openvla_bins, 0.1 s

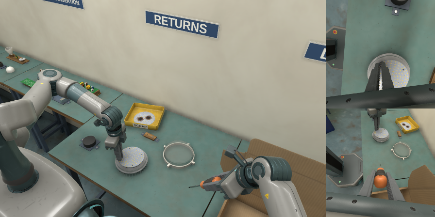R 159 247 795, -38 37 85, 74 -43 52, 32. L -209 232 1160, 1 78 63, 23 -62 75, 8. Base. Camera 968, -1 -78 -63

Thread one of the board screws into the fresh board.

128 128 128 128 128 128 0 128 128 128 128 128 128 37 128 128 128
